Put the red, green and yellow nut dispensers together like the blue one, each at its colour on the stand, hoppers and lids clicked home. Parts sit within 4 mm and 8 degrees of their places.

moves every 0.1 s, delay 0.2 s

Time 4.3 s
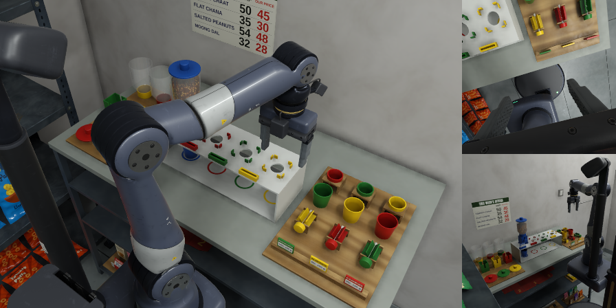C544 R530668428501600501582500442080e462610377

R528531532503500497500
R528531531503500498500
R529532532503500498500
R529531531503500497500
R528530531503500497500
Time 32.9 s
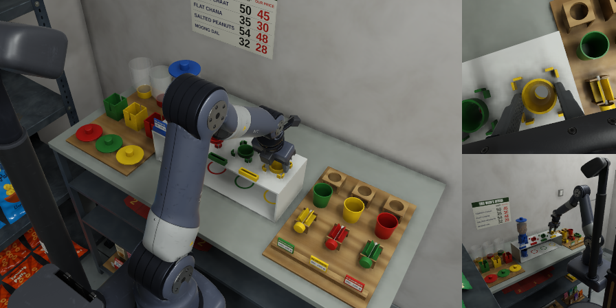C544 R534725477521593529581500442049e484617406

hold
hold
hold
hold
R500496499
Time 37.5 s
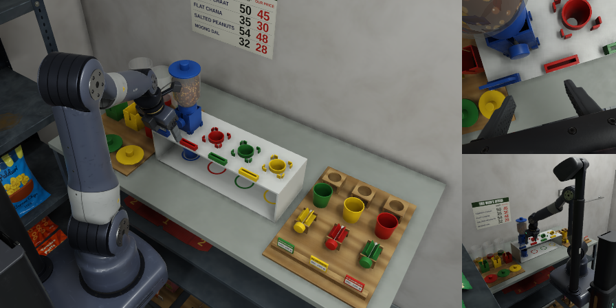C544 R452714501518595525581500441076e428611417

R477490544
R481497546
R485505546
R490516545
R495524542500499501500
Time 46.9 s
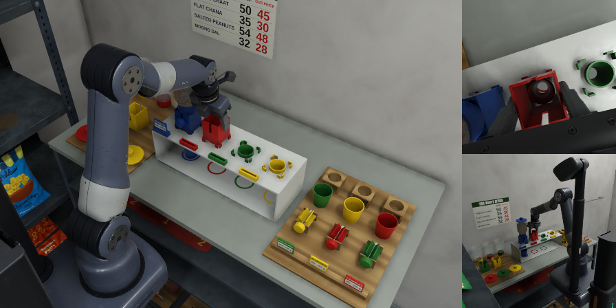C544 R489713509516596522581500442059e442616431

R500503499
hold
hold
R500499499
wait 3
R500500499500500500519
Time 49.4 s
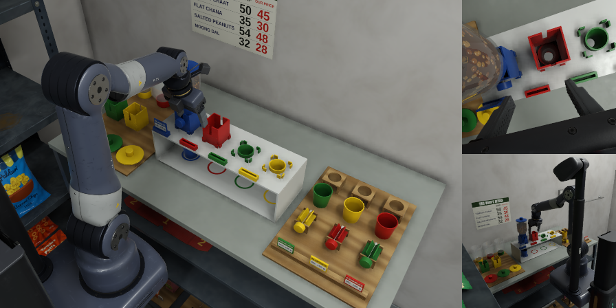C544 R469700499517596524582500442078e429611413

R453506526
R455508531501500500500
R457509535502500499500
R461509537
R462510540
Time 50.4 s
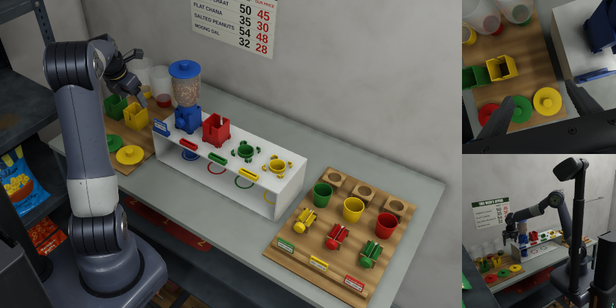C544 R422708533520594527581500442078e420618440

R473516545
R475518546502499500500
R477519544
R479522544502500499500
R480526543
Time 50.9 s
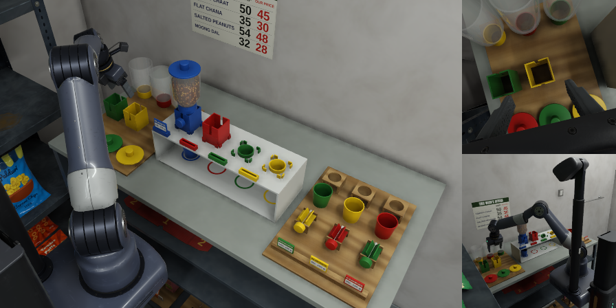C544 R406717558521593529581499442078e411634462

R484529537
R491528527
R496524516
R499516506
R500507501
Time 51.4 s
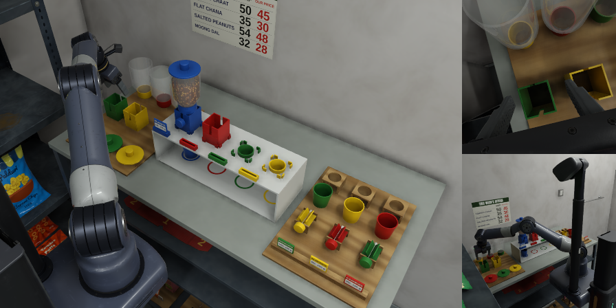C544 R397732579522593530581499442078e405659480

R500501499501500500500
hold
hold
hold
R496496493500500500497
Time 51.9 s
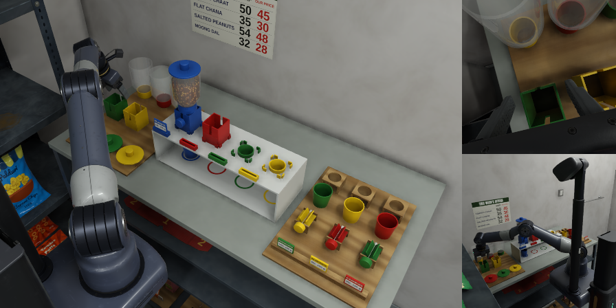C544 R397736580522593530581500442078e404663482

R492491488
R490481486
R493474487
R501472496500499500500
R509475505
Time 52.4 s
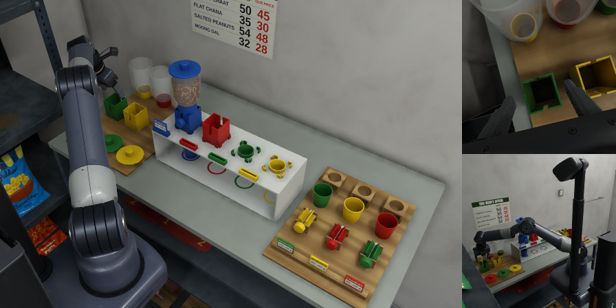C544 R393731576522593531581500442075e403658479

R515488514
R517500517
R513513515
R507521508
R496525497500499500500
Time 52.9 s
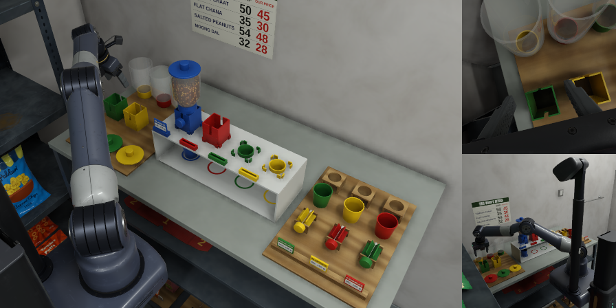C544 R399725582522593531582500442075e406660481

R488523488
R486514484
R488505485
R493500491
hold
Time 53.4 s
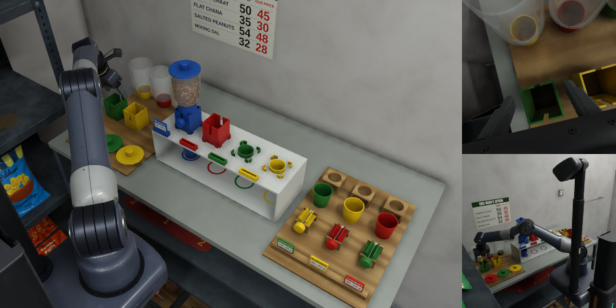C544 R395736579522593531582500443075e404661481

hold
R501504499500500501500
R501510499
R500516499
R500520499501500500500
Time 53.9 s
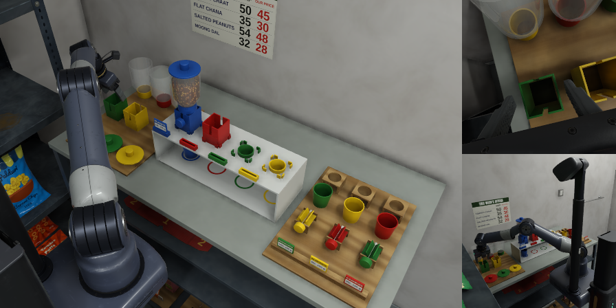C544 R394737578521593531582500443075e403660480

R500518499
R501513498
hold
R500501499
hold
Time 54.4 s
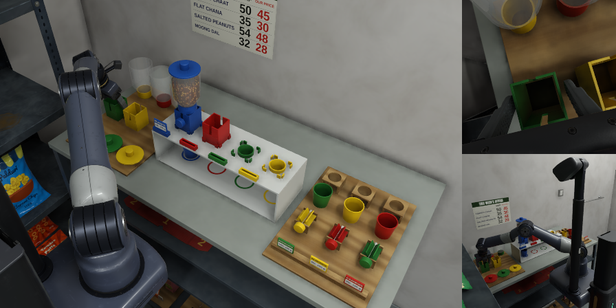C544 R394746577521593531582501443075e403663482

hold
R501498499500500500478
hold
hold
hold
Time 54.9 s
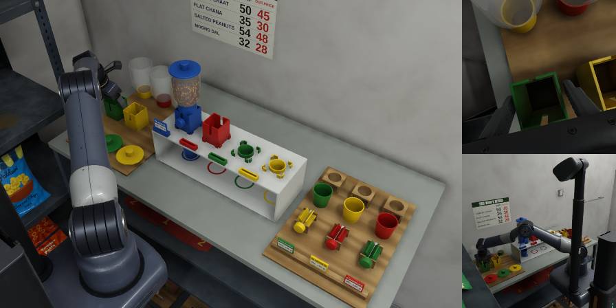C544 R394746578521593531582501443068e403663482

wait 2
R500498499500500500493
R500491499500500500504
R500482498
R502469495
R505461491
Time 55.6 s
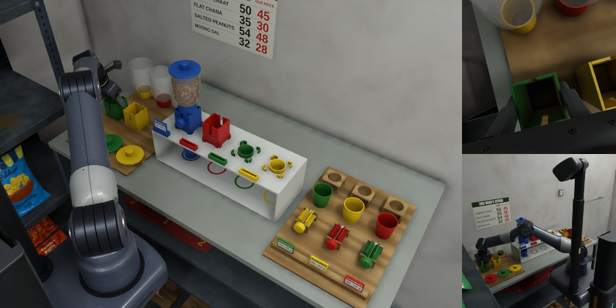C544 R394745578521593531582500443059e403663482

R510456483
R514455475
R519459467
R522465463
R525470461
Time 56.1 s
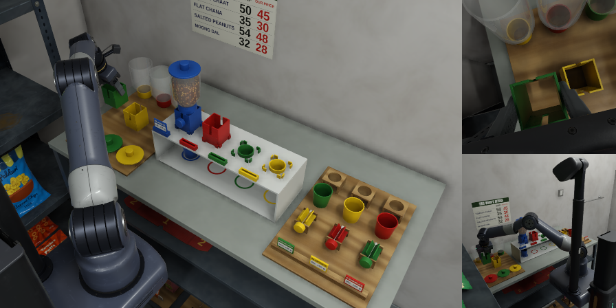C544 R398725571521593531582501443059e406648473

R526474460
R528476458
R529479458
R531481458499501500500
R533482458
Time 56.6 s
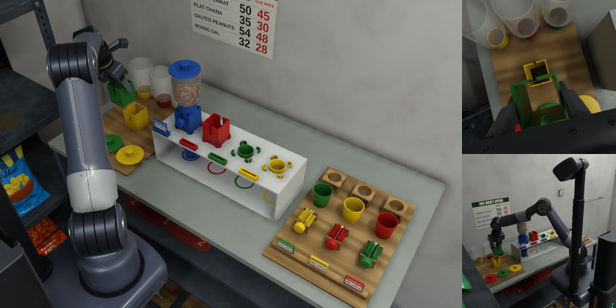C544 R411710551521593532582501443059e414627453

R533484459
R534485460
R536485460
R537486460
R538487463
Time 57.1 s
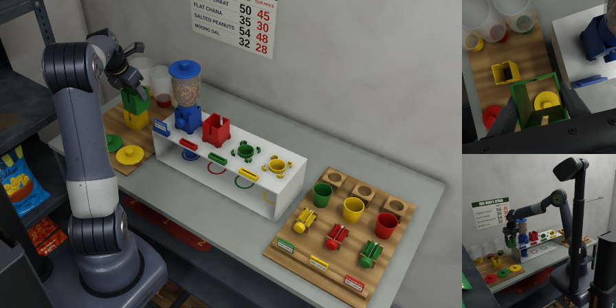C544 R428701529521593531582501443059e422615432

R541488464
R541489466
R542490468
R544491470
R546492472
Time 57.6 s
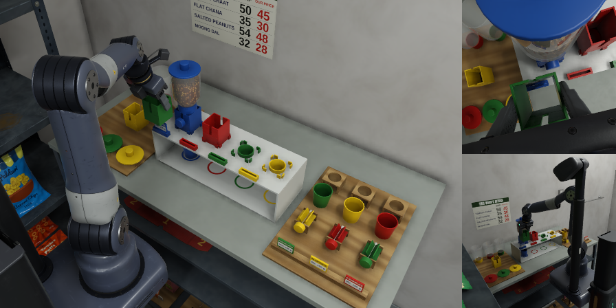C544 R449694509521593531582501443059e426610411

R547493476
R550494479
R551498483
R553500486
R553504492500501499500
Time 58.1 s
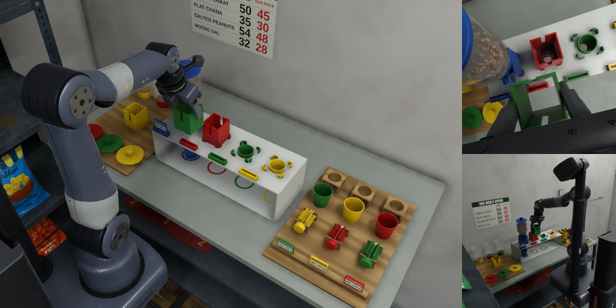C544 R473690494521593531582501443059e426610404

R552509497
R550517502
R546524505
R535531506
R523534507
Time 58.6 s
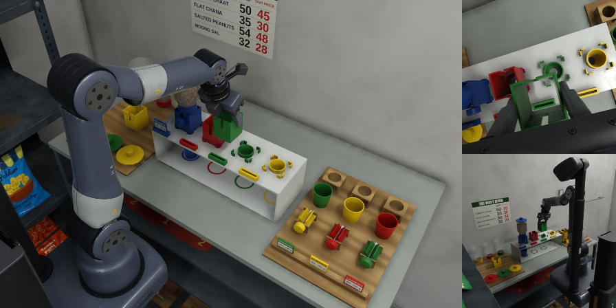C544 R502694491522593531582500442059e435611413

R510528504
R503520501
R500510500
hold
hold
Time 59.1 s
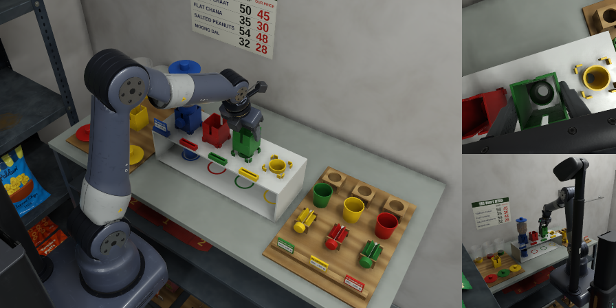C544 R513709493522593531581500442059e446615423

hold
R499500499
R499502500500499500500
R499504500
R499505500
R500505499
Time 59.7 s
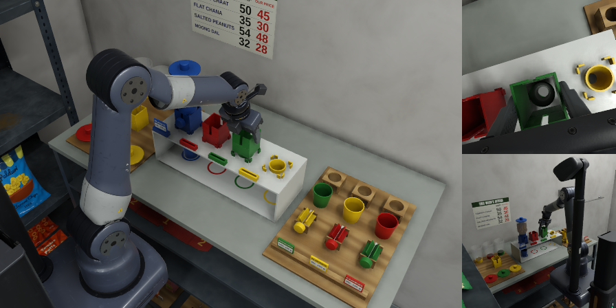C544 R513711493522593531582500443059e447615423

R500505499
R500505499
R499504499
R500503499
hold
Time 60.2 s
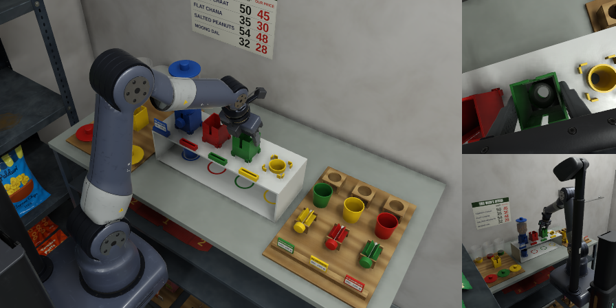C544 R513714493522593531582500443059e448616424

hold
hold
R500500500500500501519
hold
R500500499500500500500
hold
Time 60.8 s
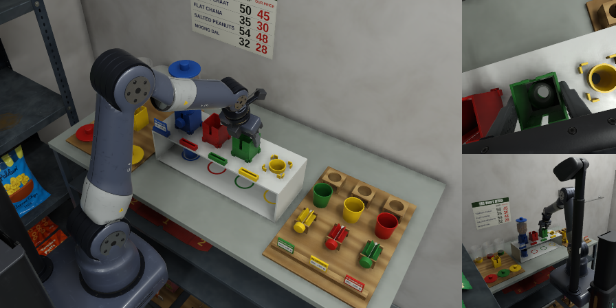C544 R513715493521593531582500443064e448616425

R499498499
R500491500
R499483500
R496477499
R491474500
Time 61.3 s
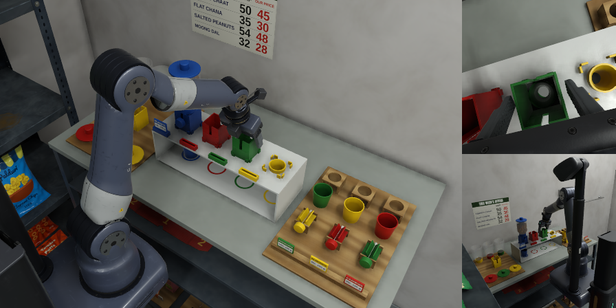C544 R513713493521593531582500443078e448616424

R479479503
R465487505
R453493505499500500500
R447497505
R445499506499500501500
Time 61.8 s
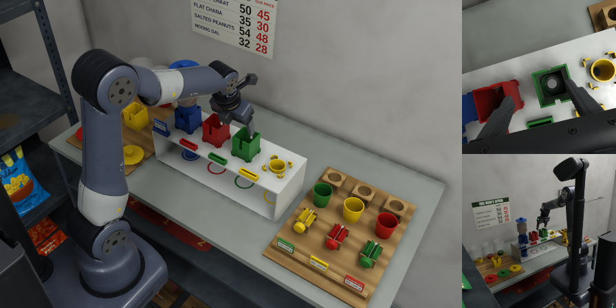C544 R504703495522593531582500443078e440613419

R445501507
R446503508499500501500
R446503510499500501500
R446504513499500502500
R447505515499500502500
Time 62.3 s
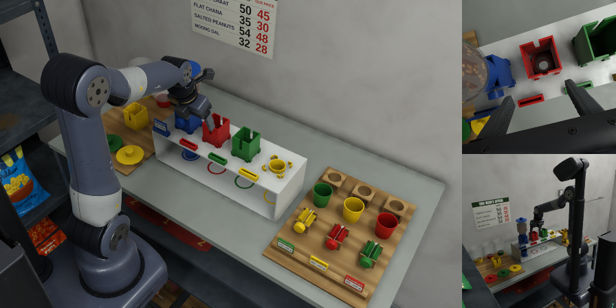C544 R474703499521593529582499442078e430611413

R449507517
R451507520499500501500
R452509525
R454510530499500502500
R458512533
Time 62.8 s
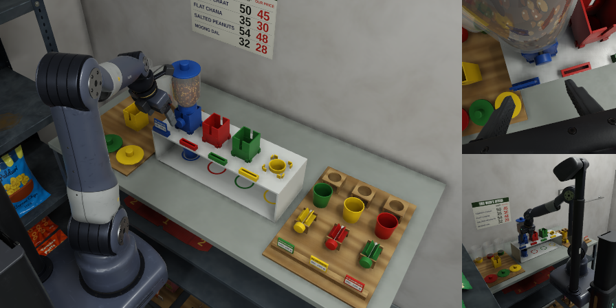C544 R446706508520594527581499442078e426611417

R463513536499500501500
R467515540499500501500
R472517543499500502500
R477518545
R481520547
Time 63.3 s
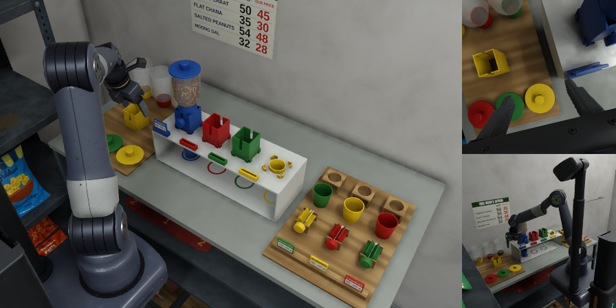C544 R424713527519595524581499442078e421617438

R486523547499500501500
R491525546
R496527542
R499527534501499501500
R501524522
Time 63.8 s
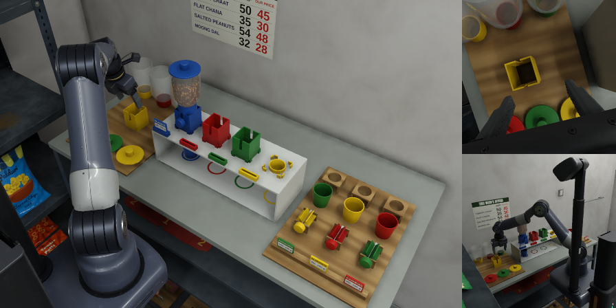C544 R414725553517596522581499441078e416634463

R501518510
R501509502
hold
hold
hold
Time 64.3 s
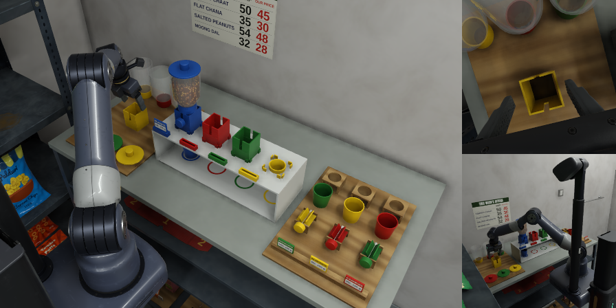C544 R414736563516596523582500442078e415645473

R500504498500500500497
R501510498
R501516498
R501519498
R501517499
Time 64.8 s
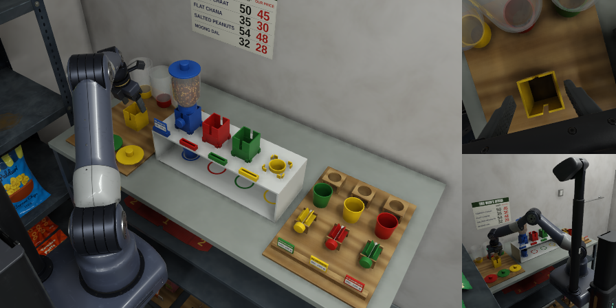C544 R414739563516596523581500442075e415645474

R501512499
R500506499
hold
hold
hold
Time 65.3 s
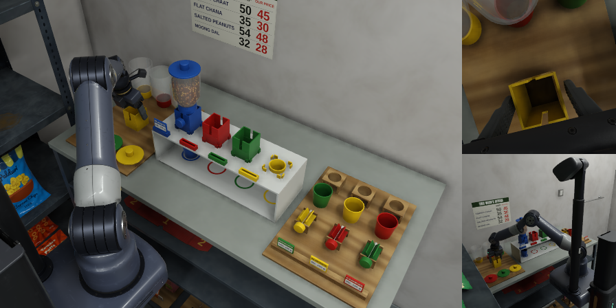C544 R414746563516596523581500442075e415649476

R501499498500500500478
hold
hold
R500499499
hold
hold
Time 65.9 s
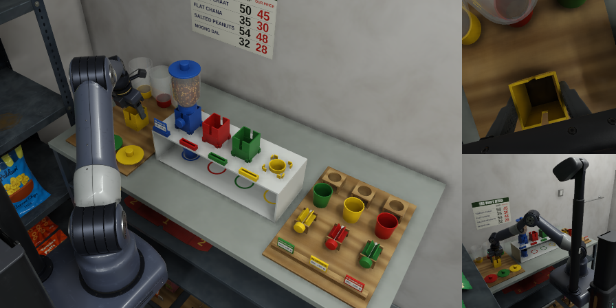C544 R414746563516596523581500442059e415649476

R500494499500500500493
R500486498500500500504
R502475494
R504465486
R508458478
R511456471
R514457466
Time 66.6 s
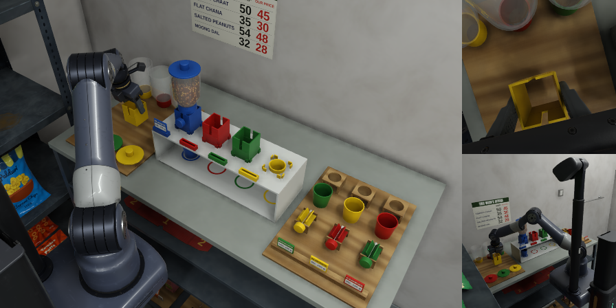C544 R415737560516596523582500442059e416643471

R516457463
R518460462
R520462462
R522464462
R525464461
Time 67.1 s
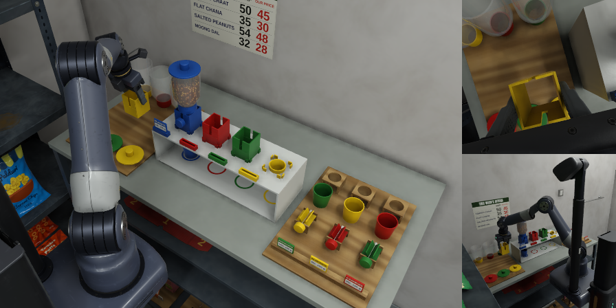C544 R422714543516596523582500442059e420625451

R526467461
R529469462
R531470462
R533472462
R536475464
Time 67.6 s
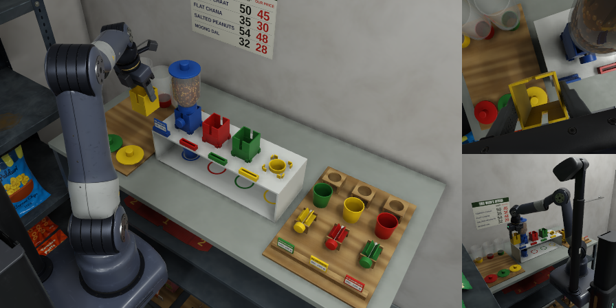C544 R435696522516596523582500442059e425614428

R539477464
R540481466
R544483466
R546487469
R548491472
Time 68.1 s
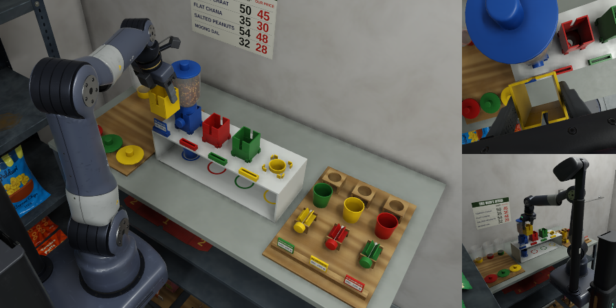C544 R455683503516596523582500442059e426610408

R550495474
R551498476
R553502478
R554507481
R554511485500500500500
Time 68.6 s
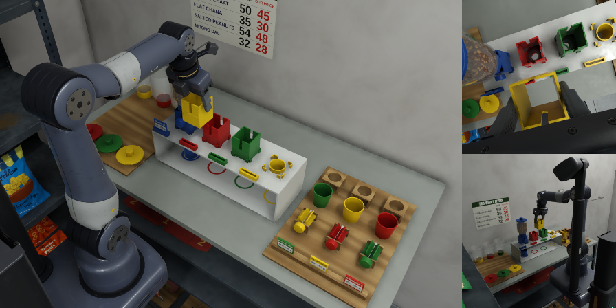C544 R480679488516596523582500442059e426610403

R553514487
R553519489
R551522492
R549527494
R547531496
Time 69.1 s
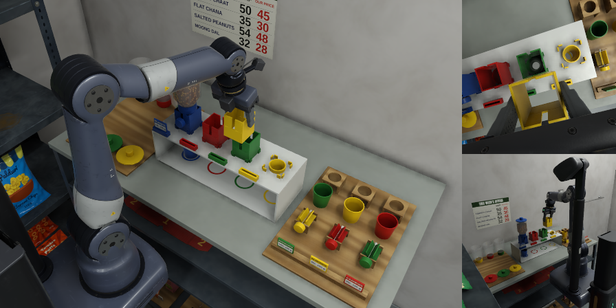C544 R509685479516596523582501442059e437611412

R542534498
R533536499
R521533500
R510526500
R502516500
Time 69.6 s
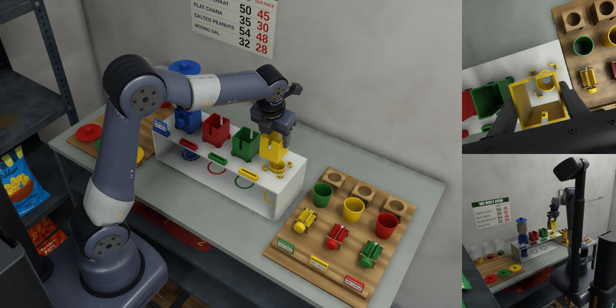C544 R533702477516596523582500442059e456617421

hold
R499501500
hold
hold
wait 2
R499501500
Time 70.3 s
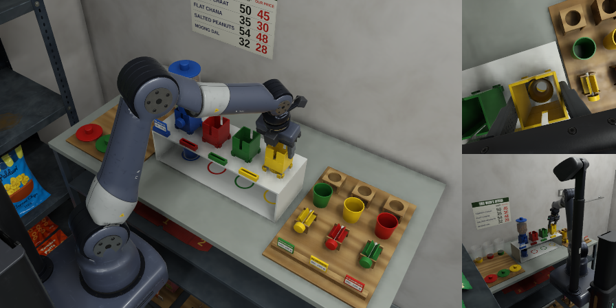C544 R535710477516596523582500442059e460619423

R499504500
R499505499
R499505499
R499505499
R499505500
R500505500
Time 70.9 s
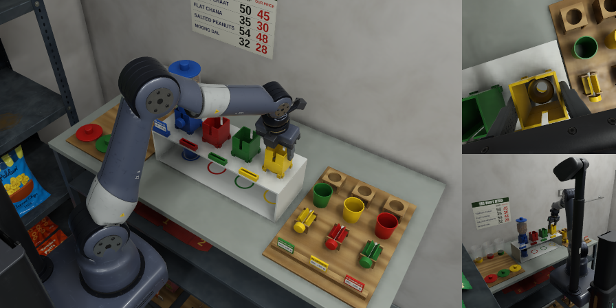C544 R535712477516596523582500442059e460620423

R500504499
R500502499
hold
hold
R500501500500500501539
